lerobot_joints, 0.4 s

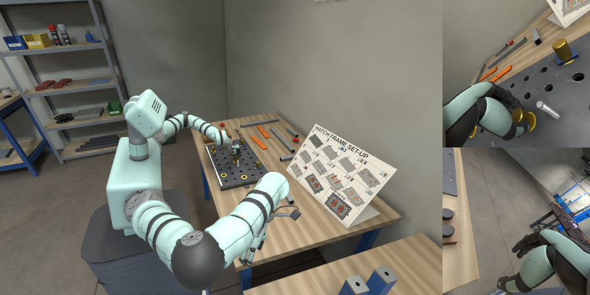R joints 128 91 -114 116 -128 152 -56, 361 -379 170, 0 0 -100, -82 -58 0, 45, tips 12 10 104, 18 68 105, 3 68 106. L joints 65 72 -59 121 78 -107 129, 517 278 26, 1 1 -100, -86 -51 -1, 17, tips 12 -23 104, 18 -53 105, 3 -53 105. Torso joints 194. Base. Camera 213 -698 762, 19 82 -54, 97 -25 -5
{"right_j1.pos": 128.4, "right_j2.pos": 91.0, "right_j3.pos": -114.3, "right_j4.pos": 116.2, "right_j5.pos": -128.4, "right_j6.pos": 152.2, "right_j7.pos": -55.8, "right_grip.pos": 56, "right_thumb_x.pos": 12.4, "right_thumb_y.pos": 10.3, "right_thumb_z.pos": 104.5, "right_index_x.pos": 17.8, "right_index_y.pos": 68.5, "right_index_z.pos": 105.3, "right_middle_x.pos": 3.2, "right_middle_y.pos": 68.3, "right_middle_z.pos": 105.7, "left_j1.pos": 65.0, "left_j2.pos": 71.9, "left_j3.pos": -59.0, "left_j4.pos": 120.8, "left_j5.pos": 77.7, "left_j6.pos": -107.1, "left_j7.pos": 129.3, "left_grip.pos": 21, "left_thumb_x.pos": 12.4, "left_thumb_y.pos": -23.3, "left_thumb_z.pos": 104.3, "left_index_x.pos": 18.1, "left_index_y.pos": -53.0, "left_index_z.pos": 105.2, "left_middle_x.pos": 3.4, "left_middle_y.pos": -53.2, "left_middle_z.pos": 105.0, "t1.pos": 194.4, "forward.pos": 0.0, "left.pos": 0.0, "turn_left.pos": 0.0}

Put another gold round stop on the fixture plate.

{"right_j1.pos": 128.4, "right_j2.pos": 91.0, "right_j3.pos": -114.3, "right_j4.pos": 116.2, "right_j5.pos": -128.4, "right_j6.pos": 152.2, "right_j7.pos": -55.8, "right_grip.pos": 57, "right_thumb_x.pos": 12.4, "right_thumb_y.pos": 9.7, "right_thumb_z.pos": 104.5, "right_index_x.pos": 17.8, "right_index_y.pos": 68.6, "right_index_z.pos": 105.3, "right_middle_x.pos": 3.2, "right_middle_y.pos": 68.9, "right_middle_z.pos": 105.7, "left_j1.pos": 65.3, "left_j2.pos": 72.1, "left_j3.pos": -58.9, "left_j4.pos": 121.0, "left_j5.pos": 78.3, "left_j6.pos": -107.4, "left_j7.pos": 129.4, "left_grip.pos": 25, "left_thumb_x.pos": 12.3, "left_thumb_y.pos": -21.2, "left_thumb_z.pos": 104.5, "left_index_x.pos": 17.9, "left_index_y.pos": -55.3, "left_index_z.pos": 105.5, "left_middle_x.pos": 3.4, "left_middle_y.pos": -54.3, "left_middle_z.pos": 105.0, "t1.pos": 194.4, "forward.pos": -0.1, "left.pos": -0.2, "turn_left.pos": 0.0}
